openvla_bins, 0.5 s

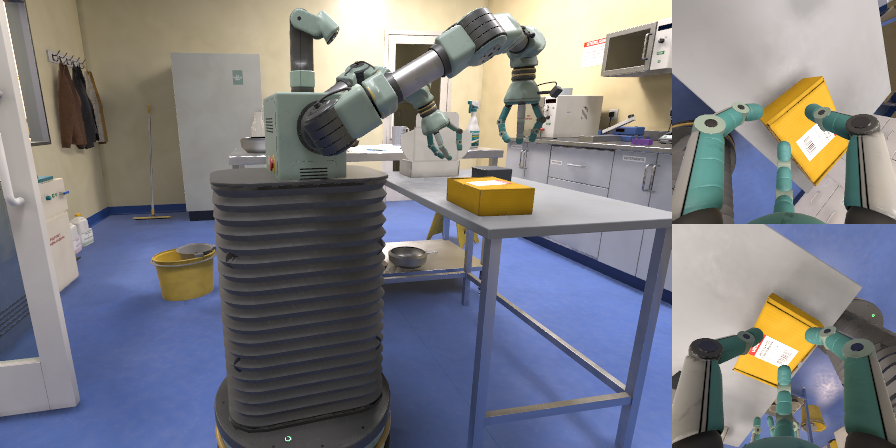R 508 -239 1122, 5 97 26, -99 8 -10, 55, tips 0 -35 147, 31 18 147, -30 18 147. L 382 -240 1365, 51 82 27, 85 -53 -3, 55, tips 0 35 146, 31 -18 147, -31 -18 147. Base. Camera 1071, -1 -97 -25

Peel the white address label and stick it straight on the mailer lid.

128 128 128 128 128 128 99 128 128 128 128 128 128 128 128 128 128 128 128 129 128 129 98 128 128 128 128 128 128 128 128 128 128 128 128
